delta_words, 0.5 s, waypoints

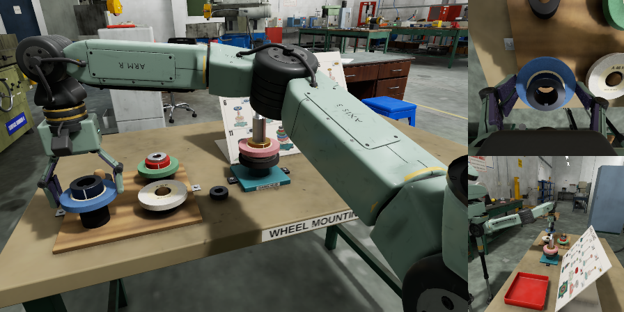R -286 293 476, 0 100 0, 96 0 28, 99. Base. Camera 359, -1 42 91, 100 3 0

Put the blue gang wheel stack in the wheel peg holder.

R down 7 tipaway 0 close 9 B500500500
